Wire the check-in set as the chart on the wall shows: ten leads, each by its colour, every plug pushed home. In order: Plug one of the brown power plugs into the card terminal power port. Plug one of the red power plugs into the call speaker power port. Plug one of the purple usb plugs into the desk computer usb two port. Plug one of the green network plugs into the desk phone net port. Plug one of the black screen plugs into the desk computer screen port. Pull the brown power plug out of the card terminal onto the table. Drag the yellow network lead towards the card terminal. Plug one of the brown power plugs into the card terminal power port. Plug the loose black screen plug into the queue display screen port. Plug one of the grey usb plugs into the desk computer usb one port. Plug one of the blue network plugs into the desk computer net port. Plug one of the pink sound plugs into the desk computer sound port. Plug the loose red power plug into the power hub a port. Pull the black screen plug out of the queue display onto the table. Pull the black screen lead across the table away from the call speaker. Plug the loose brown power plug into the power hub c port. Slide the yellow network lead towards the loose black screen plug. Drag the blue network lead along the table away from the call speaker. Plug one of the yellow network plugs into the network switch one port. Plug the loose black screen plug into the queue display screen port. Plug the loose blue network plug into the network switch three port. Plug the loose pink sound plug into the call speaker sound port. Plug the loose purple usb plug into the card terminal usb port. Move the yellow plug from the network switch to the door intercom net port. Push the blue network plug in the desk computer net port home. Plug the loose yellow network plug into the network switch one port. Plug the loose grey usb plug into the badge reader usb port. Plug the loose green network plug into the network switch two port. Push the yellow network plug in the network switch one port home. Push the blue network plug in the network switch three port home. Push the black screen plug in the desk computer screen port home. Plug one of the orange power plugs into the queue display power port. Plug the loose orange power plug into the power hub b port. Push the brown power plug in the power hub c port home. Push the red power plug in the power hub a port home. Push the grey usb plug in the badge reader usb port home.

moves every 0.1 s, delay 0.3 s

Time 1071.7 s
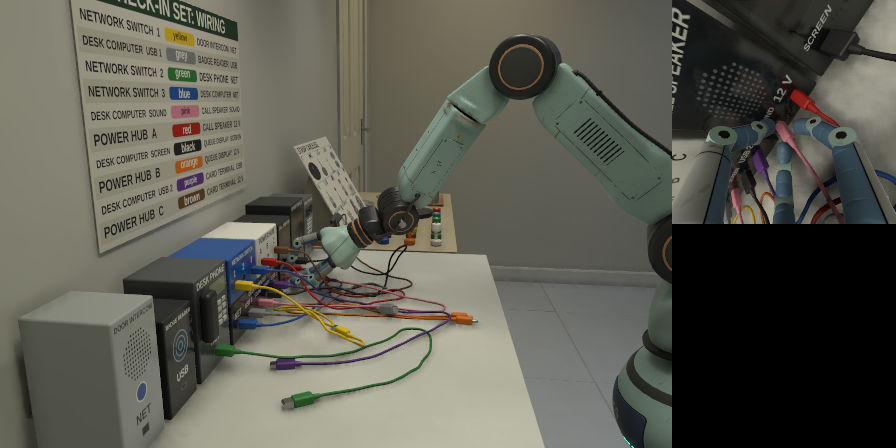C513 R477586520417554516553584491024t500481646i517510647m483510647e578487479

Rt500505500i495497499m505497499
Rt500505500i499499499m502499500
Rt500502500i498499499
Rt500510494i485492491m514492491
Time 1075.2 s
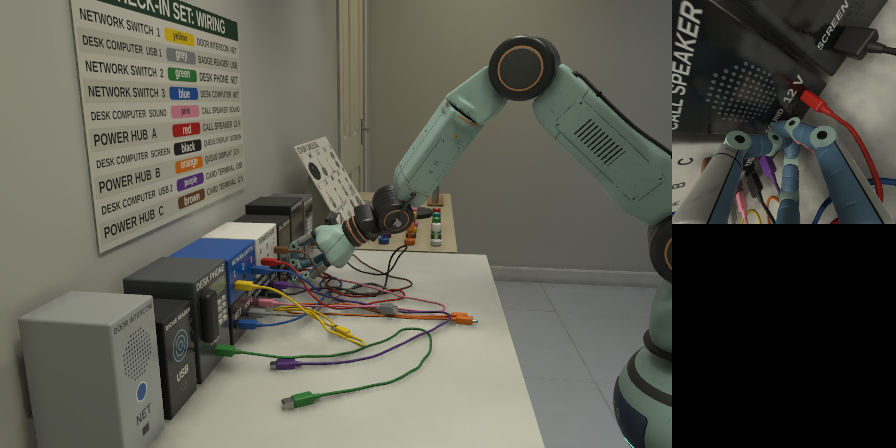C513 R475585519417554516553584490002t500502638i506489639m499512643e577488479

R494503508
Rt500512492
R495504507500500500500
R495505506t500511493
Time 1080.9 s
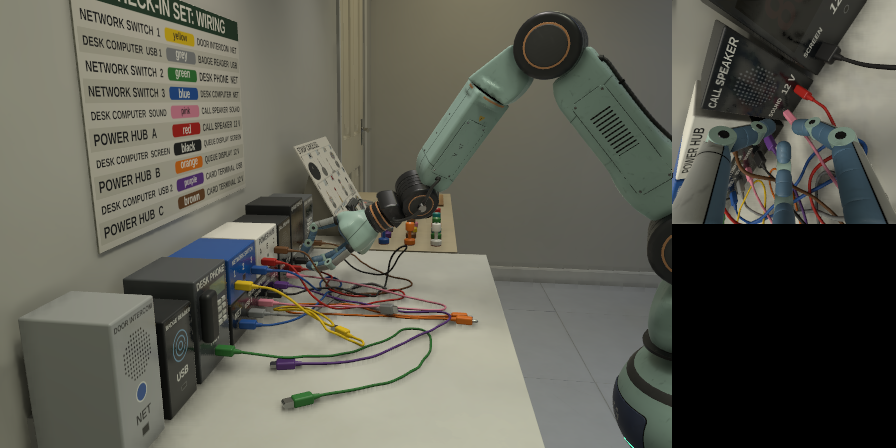C513 R488577518417554516553584490024t500480647i517510646m483510646e587478475

R513489497
R508493499
hold
hold
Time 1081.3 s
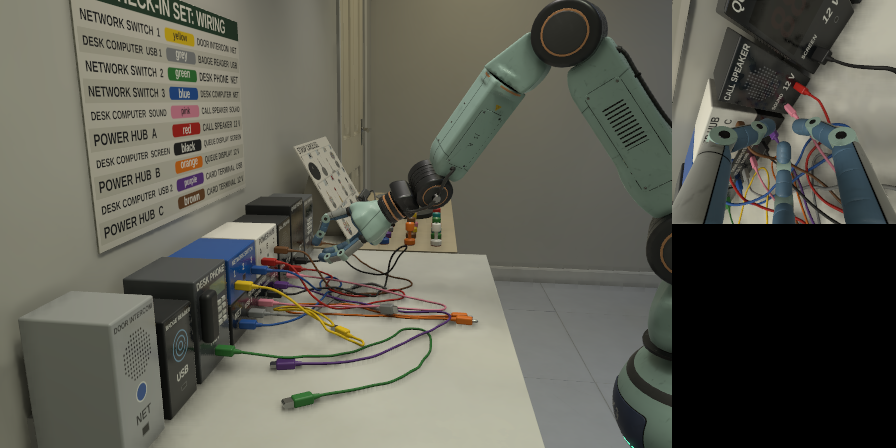C513 R494571517417554516553584490024t500480647i517510646m483510647e593474472

hold
R490514502499500499500t500502500i499499500m501500500
R479527504499500497500t500504498i495497498m505497498
R477530504499499496500t500503500i497498500m503498500
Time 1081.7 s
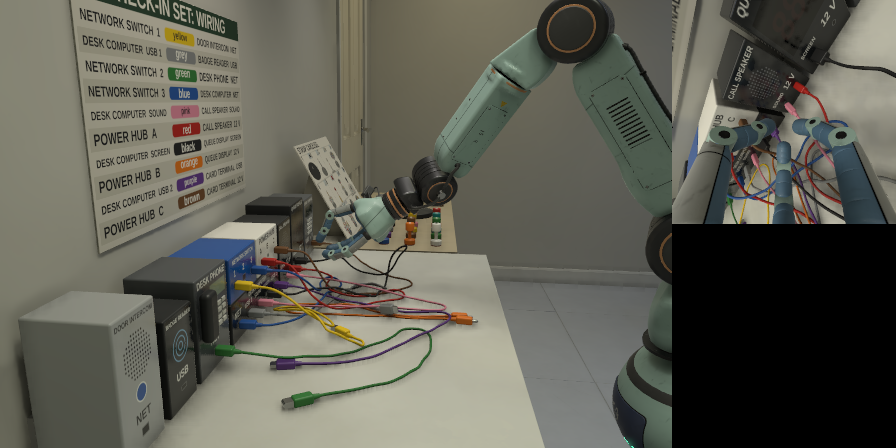C513 R494571517417554516553584490024t500480647i517510646m483510647e594474472

R481523503500499497500t500504499i495497498m505497498
R485516503500500498500t500500501i500500501m500500501
R489511503t500503499i495497498m505497498
R492507501t500499500i502501501m499501501
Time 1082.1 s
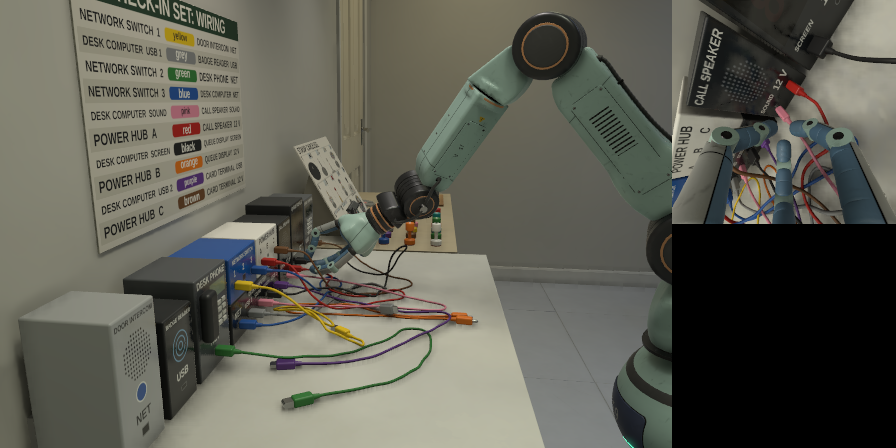C513 R485583519420558514557581490016t500484646i513508646m486508646e584481477

R495504500
R498501500t500498501
hold
hold
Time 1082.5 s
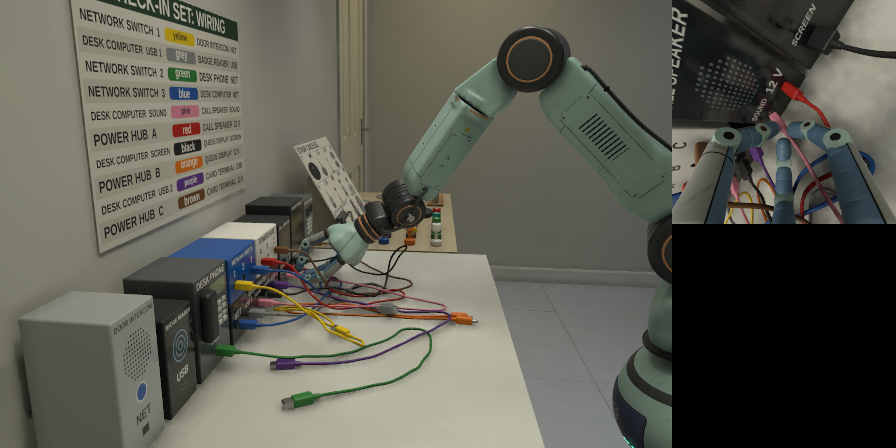C513 R482586519420559515558581489015t500484646i513507646m487507646e580485478

R498501501t500505500i497498500m504498500
R497501501
Rt500505500i496498500m504498500
Rt500499500i496498500m504497500
Rt500501499i499499499m501499499
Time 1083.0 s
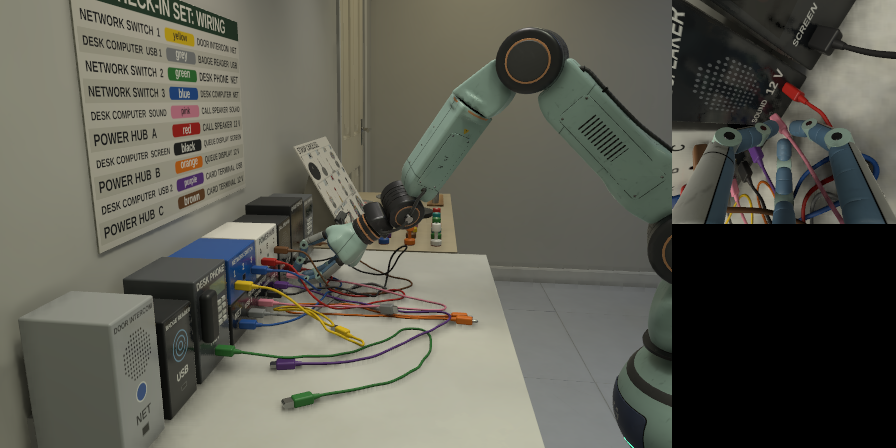C513 R481586520420559515558581490011t500487647i512507646m489507646e580485479

Rt500506497i494496496m506496496
hold
hold
Ri494497497m506497497
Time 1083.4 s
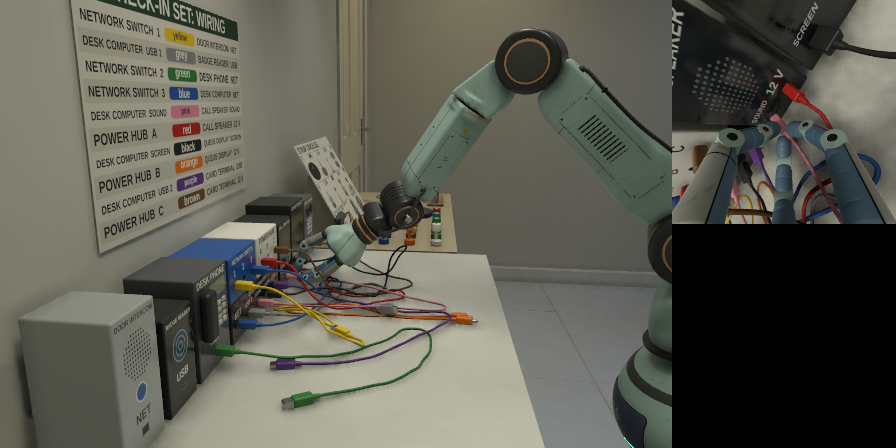C513 R481586520420559515558581490007t500488646i510506646m491505646e580485479

Rt500505498i494497497m507496496
Rt500506497i493496496m508496495
Rt500507497i492496496m509495495
Rt500507496i491495495m510494494
R500499500t500508496i490495494m511494493
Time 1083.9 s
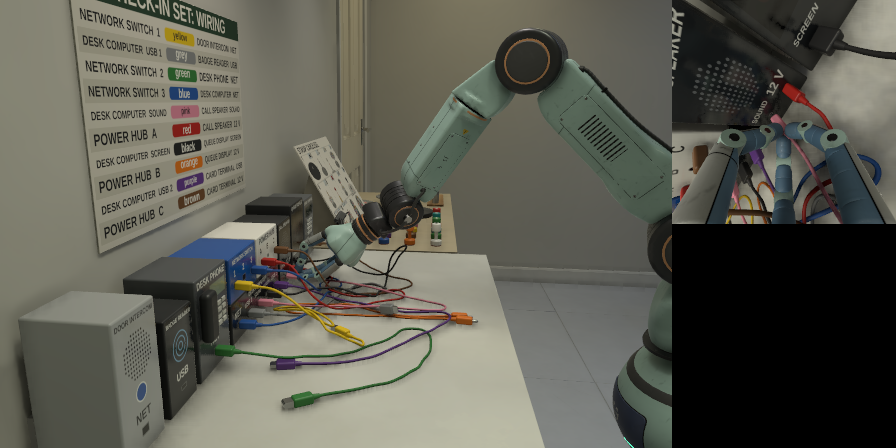C513 R481586520420559515558581490004t500491645i509505645m491505646e580485479

R499499500i489494493m513493492
R498499500t500508496i488494493
R497499501t500508496
R496499501t500509495i486492491m515491490
R495500501t500510494i485491490m517490489
R493500501t500511494i484490489m518489488
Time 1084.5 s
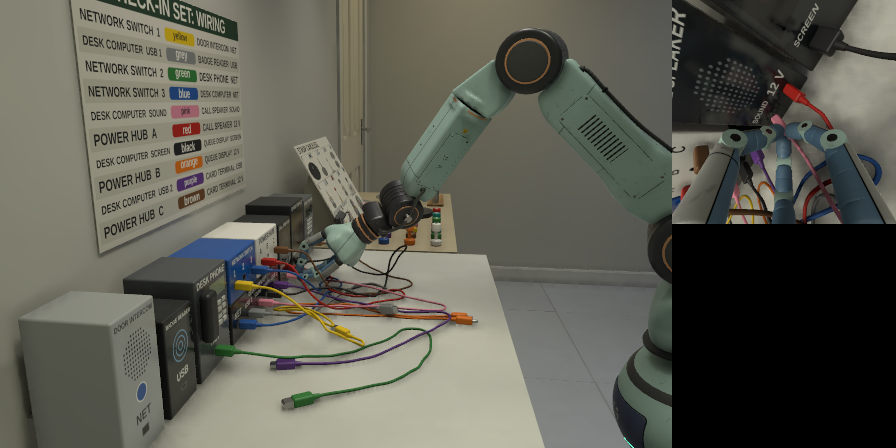C513 R481586520421559515558581489004t500492645i509505645m491505646e580485479

R492500501t500511494i483489489m519488487
R491500501
R490500501
R489500501i483488488
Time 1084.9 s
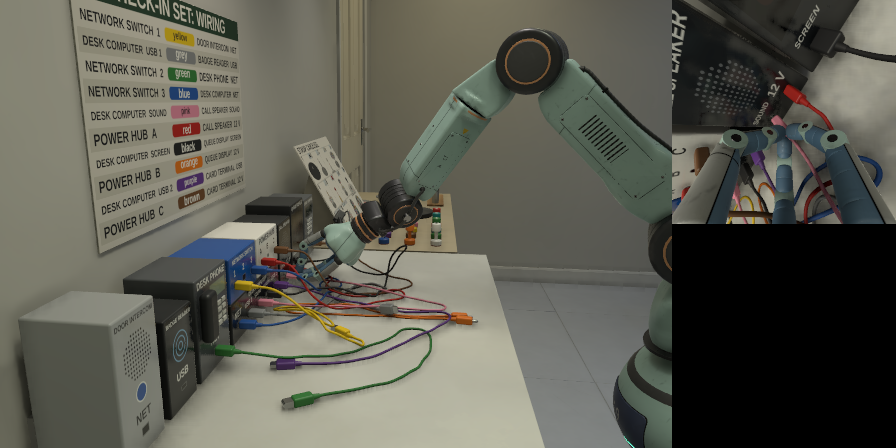C513 R481586520421559515558580489003t500494644i508506645m491506646e580485479

R488500502
hold
hold
R490501501
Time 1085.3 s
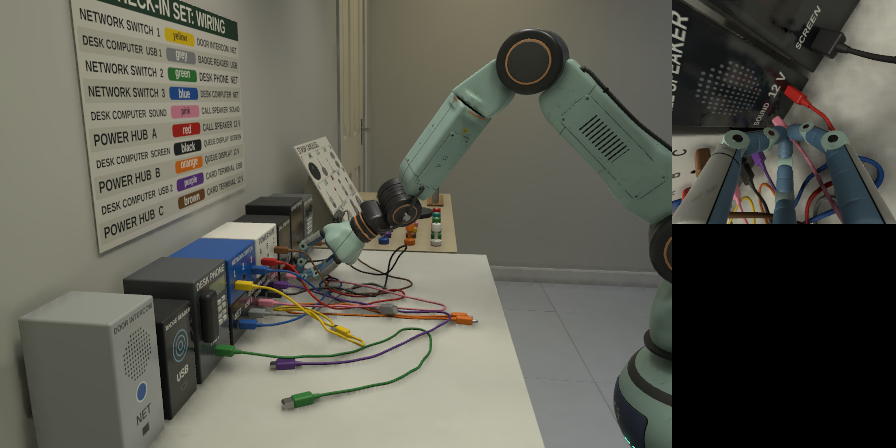C513 R480586520421560515559580489003t500496643i508508645m491508646e580485479

R491501501
hold
R491501501
hold
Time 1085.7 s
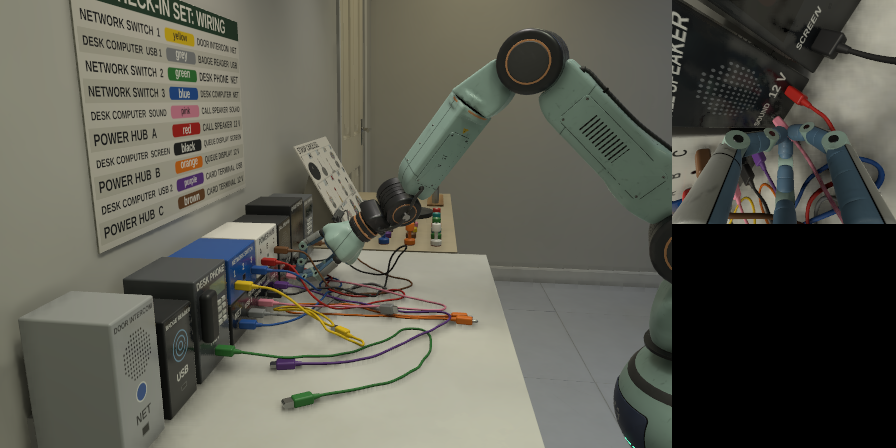C513 R480586520421560515559580489003t500496643i508508645m491508646e580485479

hold
R493500500t500507496i484487489m518487487
R495500500i485488490m518487488
R497500500
R498499500t500506496m517488488
Ri486489491m517489489
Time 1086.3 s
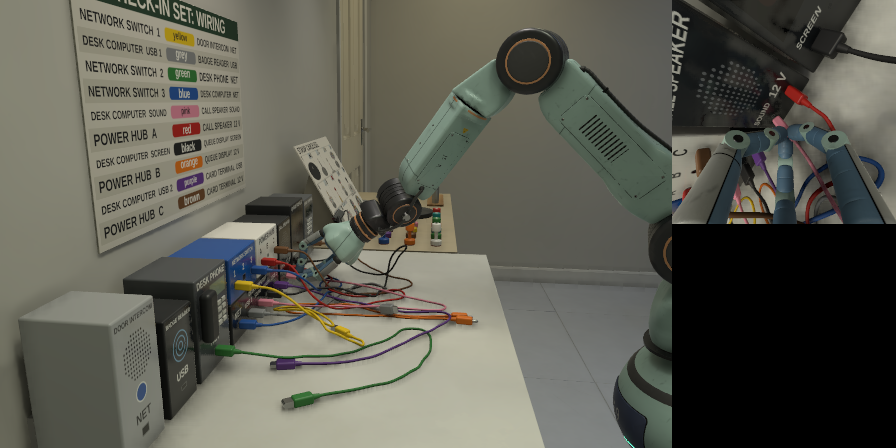C513 R480586520421559515558580489003t500496643i508508645m491507646e580485479

hold
Rm516489489
hold
hold
